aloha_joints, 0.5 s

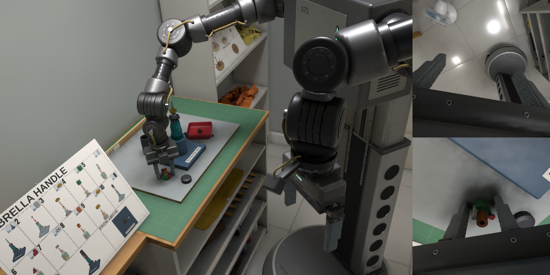R joints 79 20 -125 70 -50 3 -122, 564 -247 27, 0 0 -100, -100 8 0, 42. L joints -36 130 29 112 -65 24 140, 453 442 382, 0 0 -100, 0 -100 0, 110. Torso joints 841. Base. Camera 757 845 902, -26 -79 -56, -92 37 -10
[-0.623, 2.276, 0.511, 1.961, -1.128, 0.421, 2.449, 1.00, 1.382, 0.350, -2.188, 1.216, -0.867, 0.048, -2.123, 0.39, 0.841, 0.000, 0.000, 0.000]

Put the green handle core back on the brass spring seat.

[-0.623, 2.276, 0.511, 1.961, -1.128, 0.421, 2.449, 1.00, 1.390, 0.355, -2.186, 1.228, -0.874, 0.047, -2.119, 0.16, 0.841, 0.000, 0.000, 0.000]
